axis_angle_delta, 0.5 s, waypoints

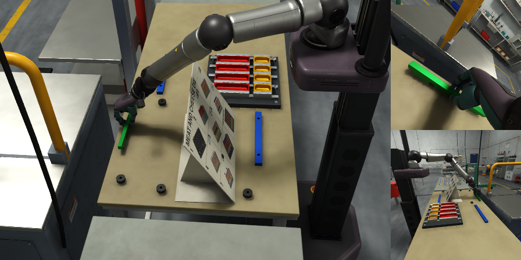R 725 41 882, 0 0 -100, 100 0 0, 9, tips 15 33 125, 24 57 125, 6 57 126, -10 40 63, -21 40 57. Base. Camera 324 1269 2058, 9 -71 -70, -100 -9 -3

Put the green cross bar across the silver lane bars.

position: -3.9 -3.3 10.0; rotation: -0.32 -0.43 -0.84 3.0; gripper: 0.0; thumb: 0.2 2.1 -0.7; index: -0.2 -0.9 -0.3; middle: -0.1 -1.0 -0.5; ring: 0.0 0.1 -0.5; little: 0.0 0.1 -0.4
base: 0.0 0.0 0.0
